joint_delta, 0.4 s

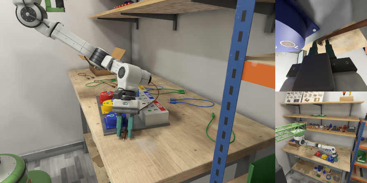R joints 4 53 78 70 -72 -68 -132, 661 -475 17, -20 -43 -88, 91 -42 0, 30. Torso joints 543. Base. Camera 549 -1052 387, 26 91 -33, 96 -28 -1

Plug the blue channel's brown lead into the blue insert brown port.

R500500500500500500500470 B500500500
